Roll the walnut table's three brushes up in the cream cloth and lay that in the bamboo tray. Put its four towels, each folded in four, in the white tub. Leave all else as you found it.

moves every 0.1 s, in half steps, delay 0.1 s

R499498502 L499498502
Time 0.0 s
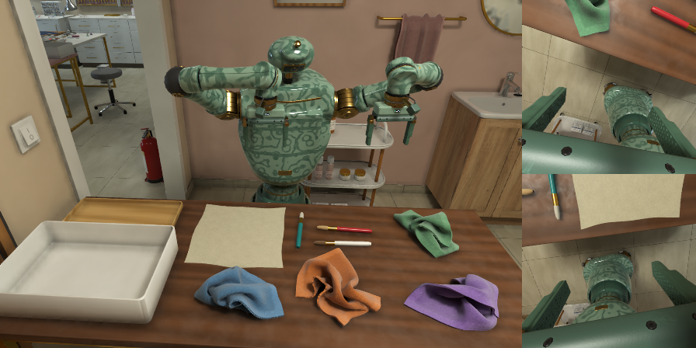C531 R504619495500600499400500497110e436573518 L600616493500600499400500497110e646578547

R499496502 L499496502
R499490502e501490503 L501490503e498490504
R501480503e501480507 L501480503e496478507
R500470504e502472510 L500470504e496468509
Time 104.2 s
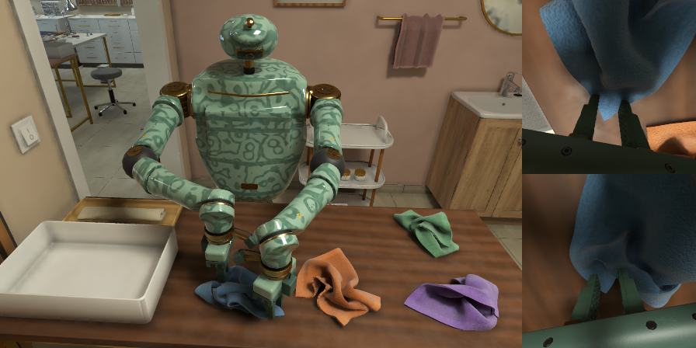C531 R476667405500600499487499401025e419610450 L507669380500600500553500585027e544608442

hold
L502502501500500500497
L500502500500500500490
hold
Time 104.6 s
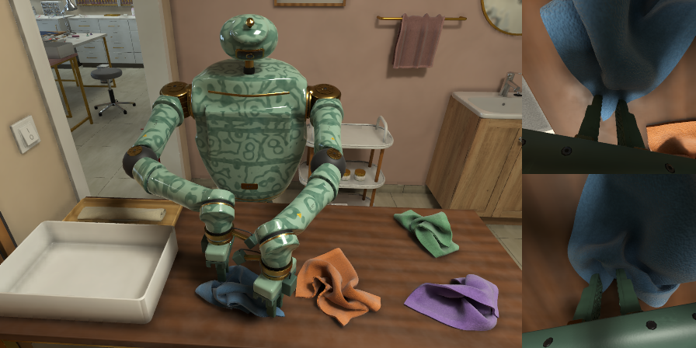C531 R476667405500600499487499401020e419610450 L508669380500600500554500584012e544608442

L500502500501500498509
R501504503502500501495 L502502501501500498504
hold
hold
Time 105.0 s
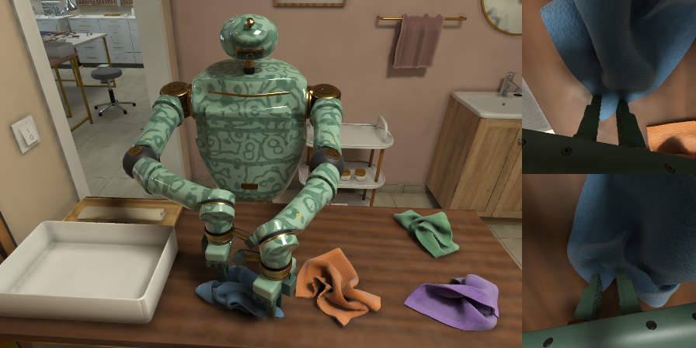C531 R476667405500600500487499401015e419609450 L508669380500600500554500584017e543607442

hold
R498504504501500498494 L500502500500500500494
hold
hold
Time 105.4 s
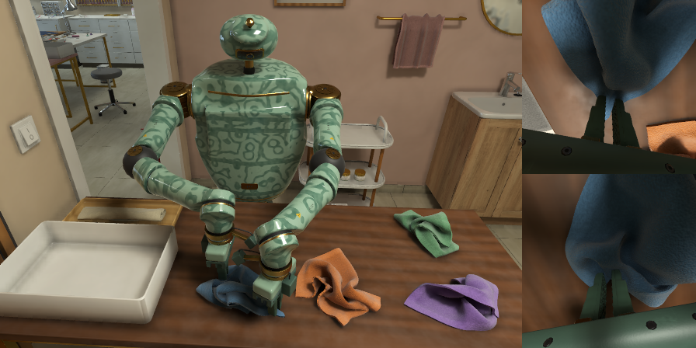C531 R476667405501600499487499401009e419610450 L508669380500600500554500584011e543607442

R501504503502498501500 L502502501500500500497
R501504503502498501497 L502502501500498500497
R499504502502500501505
L500502500500500500500
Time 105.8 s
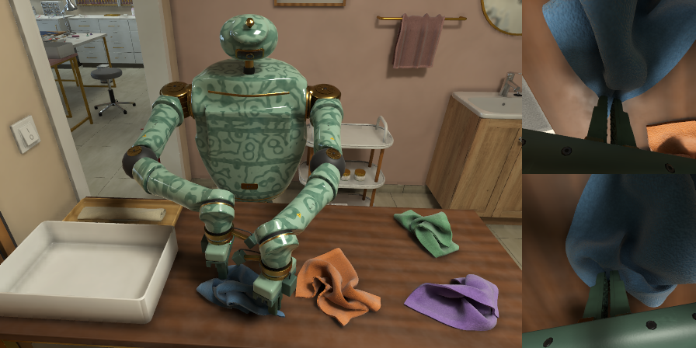C531 R476667405500600500487500401005e419610450 L508669380500600500553500585006e543608442

R499504502502500501490
hold
R501506503500500500505
R502506501500500500497 L502502501500500500497
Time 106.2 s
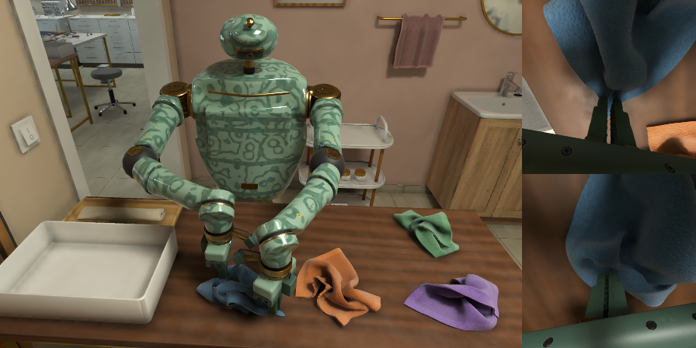C531 R476667405500600500487500401003e419610450 L508669380500600500553500585006e543608442

R500504500500500500497
hold
hold
hold
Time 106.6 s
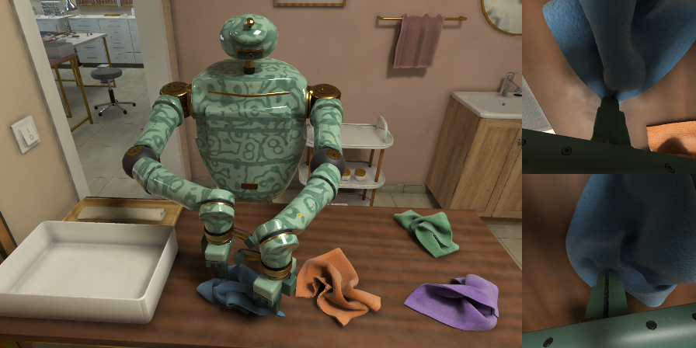C531 R476667405500600500487500401002e419610450 L508669380500600500553500585000e544608442

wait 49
R499492502 L500490500
R499480502 L500476500
R501472503 L500468500
R501468503 L501466503
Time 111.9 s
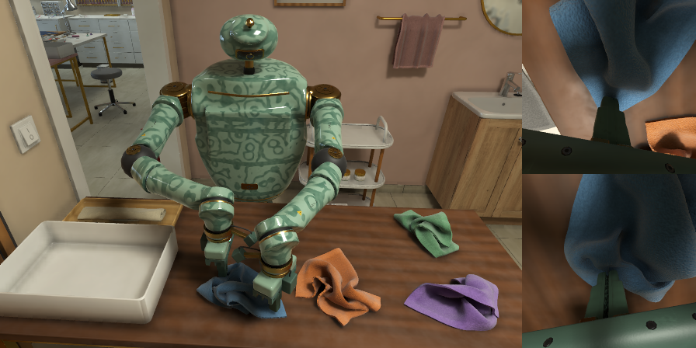C531 R476664405500600500487500401002e418608450 L508665379500600500553500585000e545606442

R500470500 L501468503
R500472500 L499470502
R500482500 L500480500
hold
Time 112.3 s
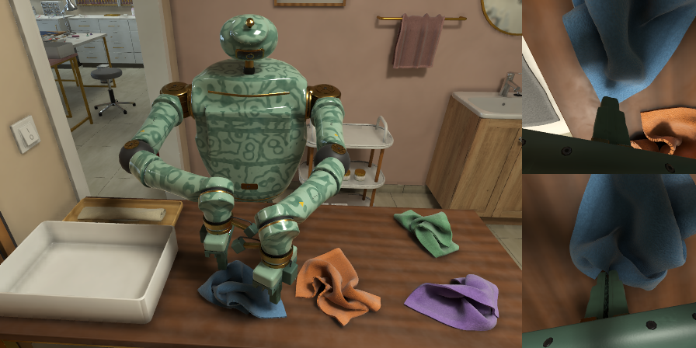C531 R476659405500600500487500401002e418604450 L508659379500600500553500585000e546603441

hold
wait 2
R495502491 L499500502500500500517
R493506479 L499500502500500500535
R491508473
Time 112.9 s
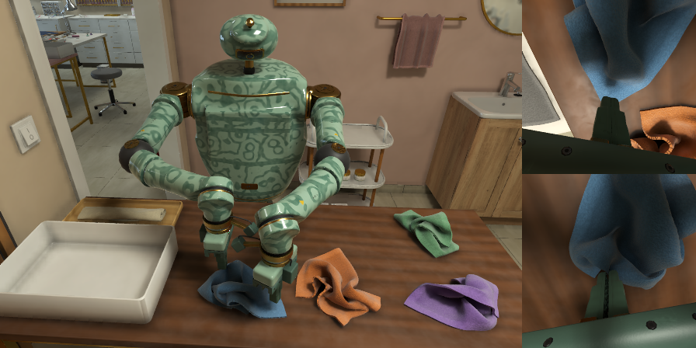C531 R475659404500600500487500401002e419605449 L508659380500600500553500585027e546603441

R493508474 L502498501500500500517
R492506476
R492506476
R492512480 L499500502
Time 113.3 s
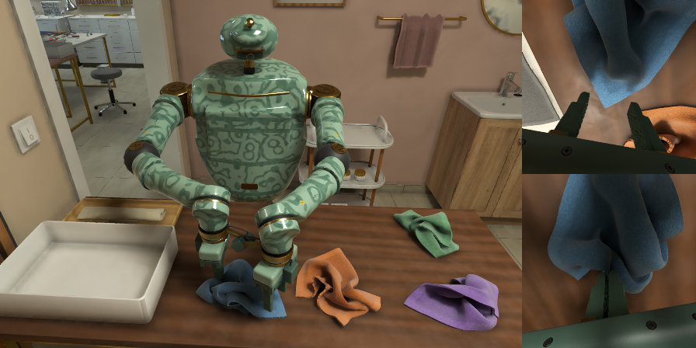C531 R473661398500600500487500401002e422606449 L508659380500600500553500585052e546603441

R494518486
R495514493
hold
hold
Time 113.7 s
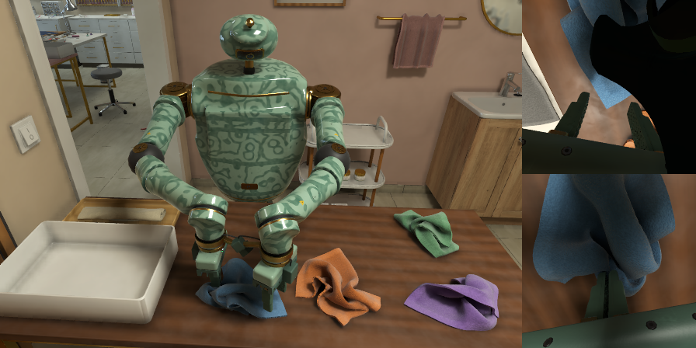C531 R472664395500600500487500401002e424607449 L508659380500600500553500585052e546603441

hold
hold
R502500501500500500528
hold
hold
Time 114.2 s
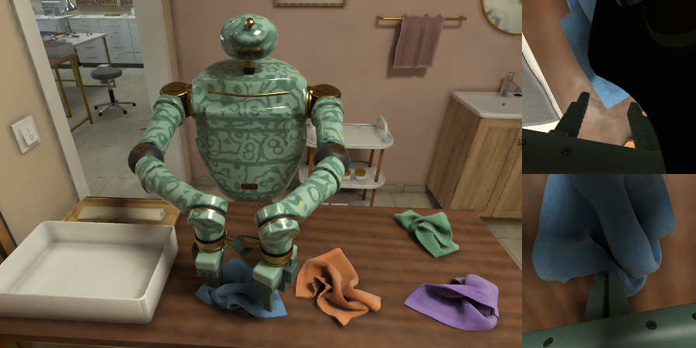C531 R472664395500600500487500401029e424607449 L508659380500600500553500585052e546603441

hold
hold
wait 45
R498478504500500500510
R493440510
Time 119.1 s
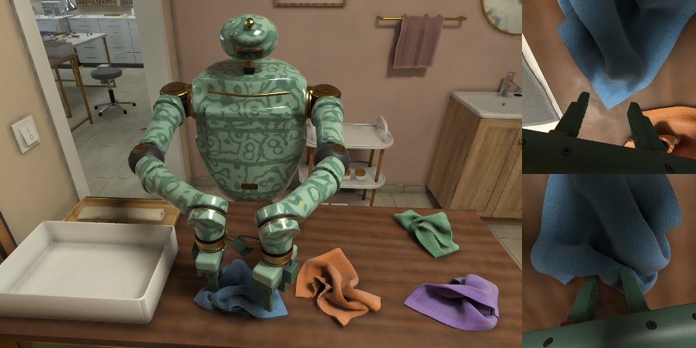C531 R472663395500600500487500401040e423606449 L508659380500600500553500585052e546603441

R494432521500500500504
R501462538
R507490550502500501505
R509500554
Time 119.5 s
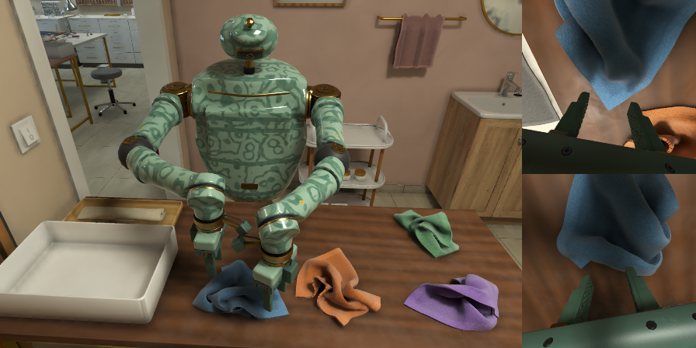C531 R472654402500600500487500401049e417602449 L508659380500600500553500585052e546603441

R508498542
R505498522
hold
hold
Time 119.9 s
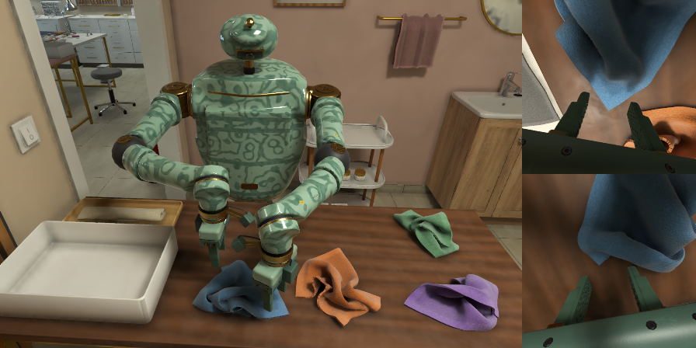C531 R473654408500600500487500401049e414602450 L508659380500600500553500585052e546603441

hold
hold
L500502500500514500497
L500504500500528500500e498496499
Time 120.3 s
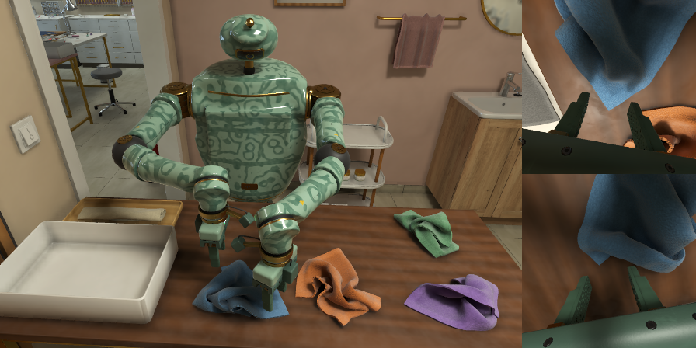C531 R473654408500600501487501401049e414602450 L508659380500600500557500582051e545604442

R499500502 L499506502500534500500
L502506501500534500500
L500506500500534500500
L500506500500534500496
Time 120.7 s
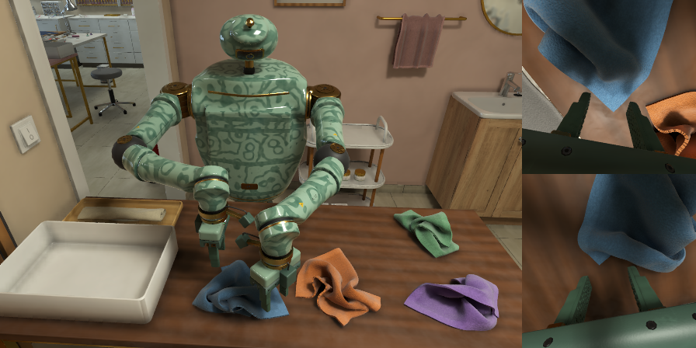C531 R473654408500600501487501401049e414602450 L508661379500600500576500566049e545604442

L500508500500534500500
L500508500500534500500
L500506500500534500500
L502504501500534500497
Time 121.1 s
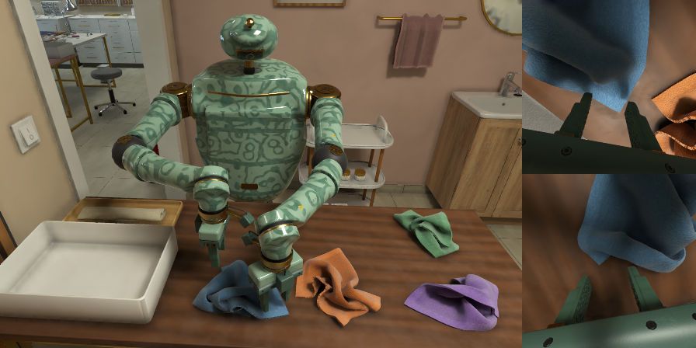C531 R473654408500600501487501401049e414602450 L508663379500600500590500544045e544605442

L502506501500534500500
L500508500500532500500
L499514502500520500500
L499520502
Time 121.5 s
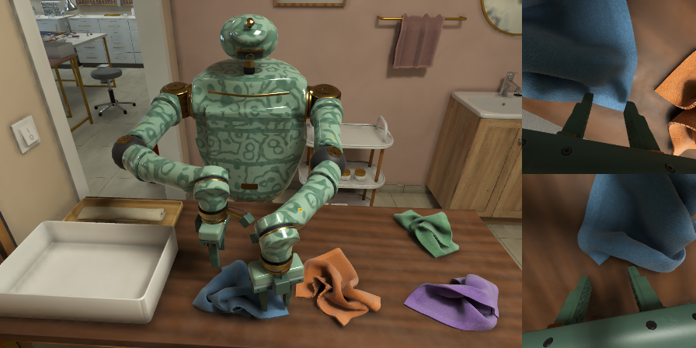C531 R473654408500600501487501401049e414602450 L508665379500600500597499524042e543606442

L502522501
L500520500
L499512502
hold
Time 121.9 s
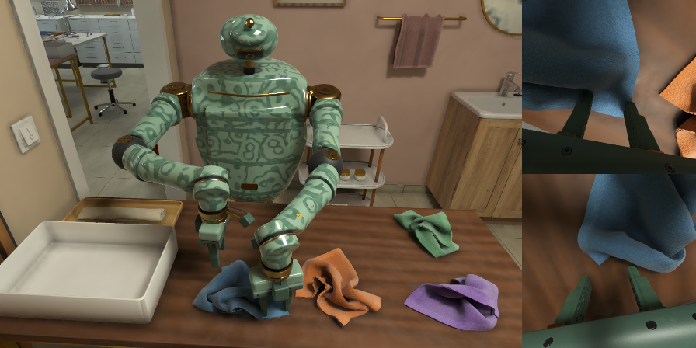C531 R473654408500600500487500401049e414602450 L508668379500600500597500524042e542608443

hold
hold
L499504502500500500493
L497504501
L497504501500500500493
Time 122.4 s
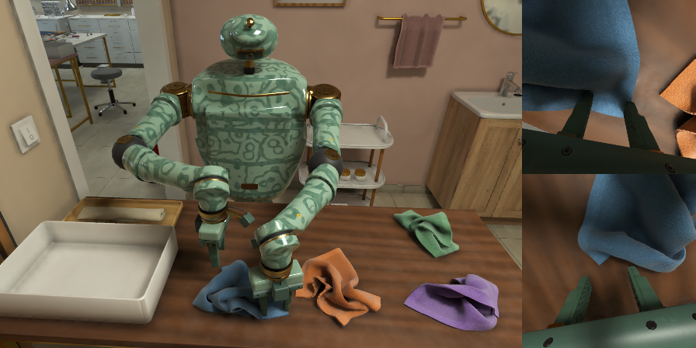C531 R473654408500600501487501401049e414602450 L507668379500600500597500524035e542608443

L497504501500500500493
L497504501500500500493
L497504501500498500493
L498504499501498498493
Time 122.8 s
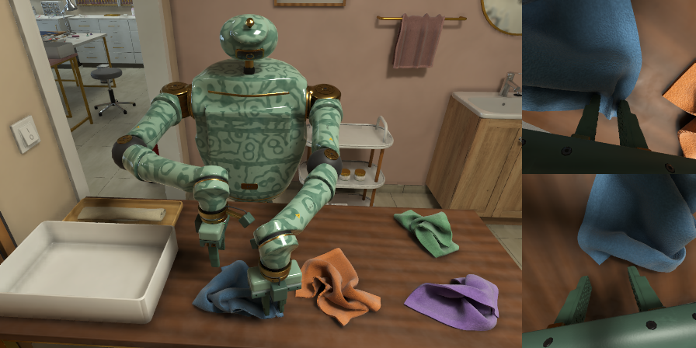C531 R473654408500600500487501401049e414602450 L507668379499600500597501523021e541608443

L500504500501500498493
L499504502498500499493
L499504502
L497504501500500500496
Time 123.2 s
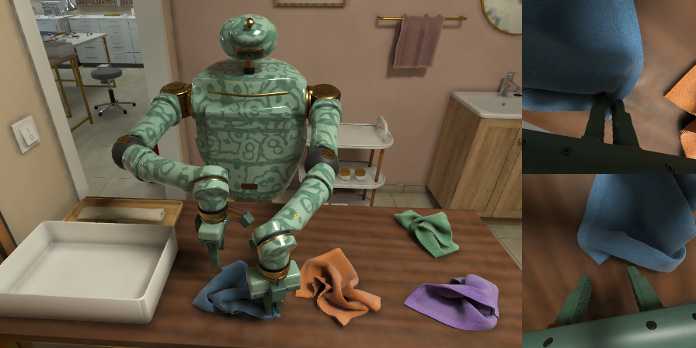C531 R473654408500600500487501401049e414602450 L506668379500600499597500524011e541608443

hold
L497504501501500498497
hold
hold
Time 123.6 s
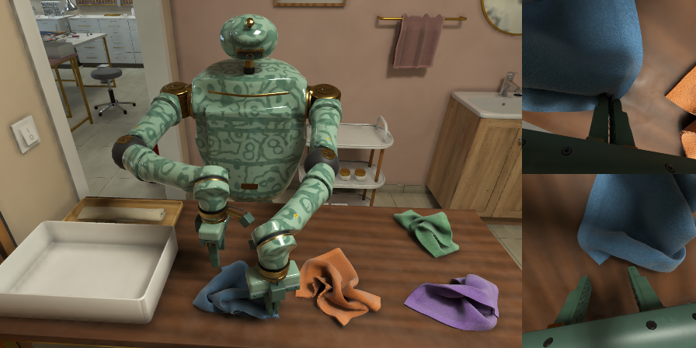C531 R473654408500600500487500401049e414602450 L506669379500600500597500524004e539607443

hold
L505488503
L511472505
L514464507
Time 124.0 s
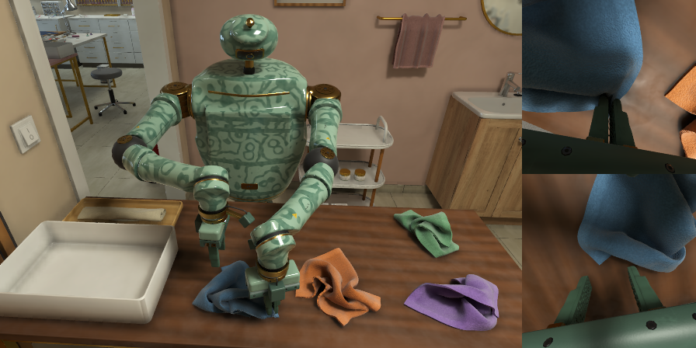C531 R473654408500600501487501401049e414602450 L507667379501600500597499524004e542607442

L516460508500498500500
L523458516500486500500e553484493
L530454526502476501500
L535454533502470501500
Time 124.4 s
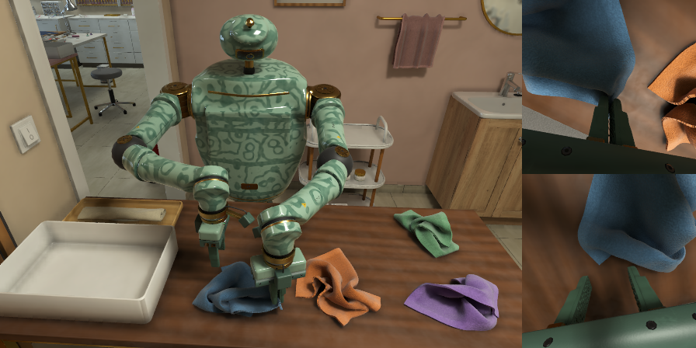C531 R473654408500600501487501401049e414602450 L510659381500600499595500530004e554604441

L534454535502468501500
L530466539503466499500
L526480542503464499500
L524488545500462500500
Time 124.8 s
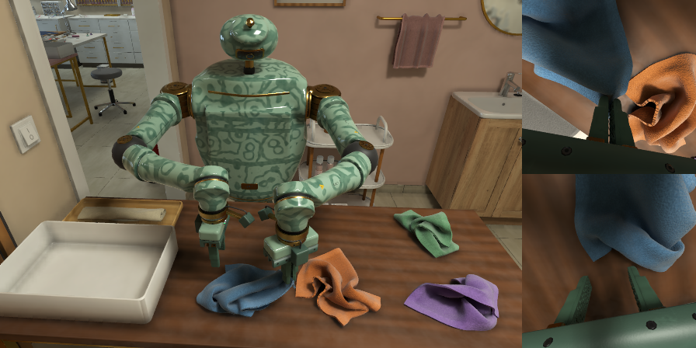C531 R473654408500600501487501401049e414602450 L517650389500600500586500551004e568601443

L523488547500460500500
L525488548502460501500
L523488547503462499500
L523488547503462499500
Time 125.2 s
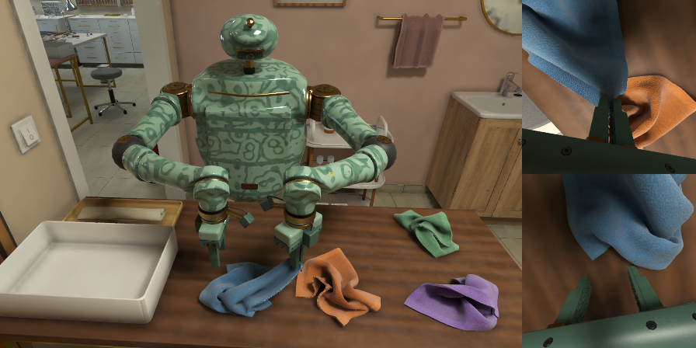C531 R473654408500600501487501401049e414602450 L522648399500600499568501573004e579598446

L523490547502462501500
L520498550502462501500
L516508553503464499500
L515512552501466498500
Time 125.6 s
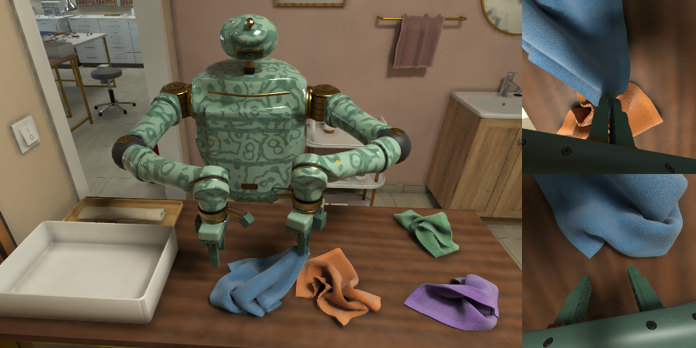C531 R473654408500600501487501401049e414602450 L526647409500600500546500589004e588596450

L514514554500466500500
L514514554500466500500
L515512552502466501500
L515512552502468501500
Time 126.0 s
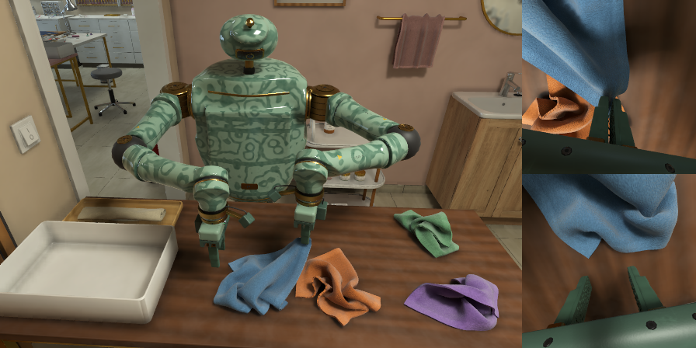C531 R473654408500600501487501401049e414602450 L529650420500600499523501597004e595595454

L513514551500468500500
L509516545500470500500
L507516539503474499500
L506518537503476499500
